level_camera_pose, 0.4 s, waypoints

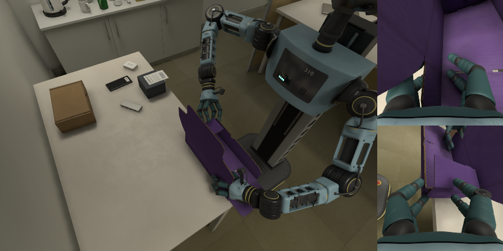R 123 741 585, 8 54 -84, -77 -50 -39, 52, tips 19 -37 132, 19 32 132, -19 31 132, -19 -32 133. L 142 783 315, -63 52 58, 77 32 55, 26, tips 19 21 131, 19 -21 131, -19 -21 131, -19 21 131. Base. Camera 1618, 2 80 59, 100 -3 0
R531685396508554416423450461052t500500500i500500500m500500500r500500500 L535696329437552558577532555026t500500500i500500500m500500500r500500500 B500500500

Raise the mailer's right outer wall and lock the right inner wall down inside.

R530687393506572430425457449043t500504499i500492498m500491498r500511497 L536699329438553558578532555011t500499500i500505498r500530501
